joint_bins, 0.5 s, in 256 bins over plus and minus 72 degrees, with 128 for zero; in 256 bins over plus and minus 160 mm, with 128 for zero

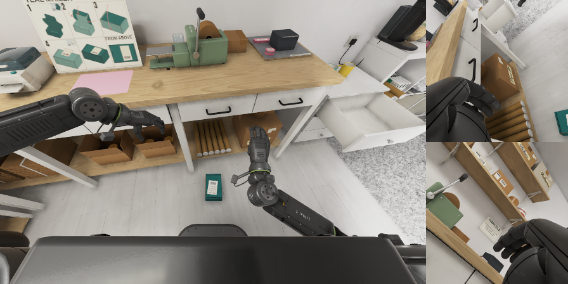R joints -2 38 -46 135 -67 -62 80, 442 -139 832, 87 -5 -50, 50 -3 87, 61, tips 12 3 105, 18 76 105, 3 76 105, -10 76 102, -23 77 91. L joints 89 74 -95 120 94 -49 -19, 450 226 845, 6 4 -100, -49 87 1, 60, tips 12 -3 104, 18 -76 105, 3 -76 105, -11 -76 102, -23 -77 91. Torso joints 594. Base. Head 0 54. Camera 125 1 1254, 58 0 -81, 0 -100 0

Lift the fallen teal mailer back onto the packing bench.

128 128 128 128 128 128 129 191 128 128 128 128 128 128 128 128 128 128 128 128 128 128 128 129 128 127 128 128 128 128 188 128 128 128 128 128 128 128 128 128 128 128 128 128 128 128 92 128 128 128 128 128
